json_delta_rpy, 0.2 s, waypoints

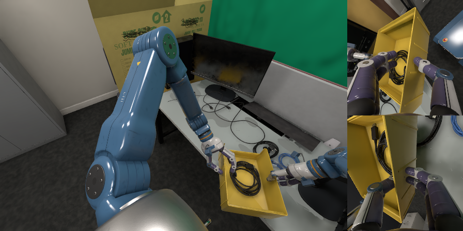R 581 22 145, -35 35 -87, 64 -59 -50, 0, tips 0 -9 144, 12 8 145, -12 8 145. L 439 156 184, 6 -80 -59, -61 44 -66, 35, tips 0 27 145, 12 -25 146, -12 -25 146. Camera 126 67 770, 38 58 -72, 82 -57 -2

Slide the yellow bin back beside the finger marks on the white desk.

{"right": {"position": {"x": -5.3, "y": -1.3, "z": -1.1}, "rotation": {"roll": 0.4, "pitch": 1.4, "yaw": -0.1}, "thumb": {"thumb_x": 0.0, "thumb_y": 23.6, "thumb_z": -14.5}, "index": {"index_x": 0.0, "index_y": -20.9, "index_z": -10.8}, "middle": {"middle_x": 0.0, "middle_y": -22.0, "middle_z": -12.0}}, "left": {"position": {"x": -0.2, "y": -0.3, "z": -25.9}, "rotation": {"roll": 0.1, "pitch": 0.0, "yaw": 0.1}, "grip": 0.32, "thumb": {"thumb_x": 0.0, "thumb_y": 3.1, "thumb_z": 0.7}, "index": {"index_x": 0.0, "index_y": -3.9, "index_z": 0.2}, "middle": {"middle_x": 0.0, "middle_y": -3.5, "middle_z": 0.2}}}
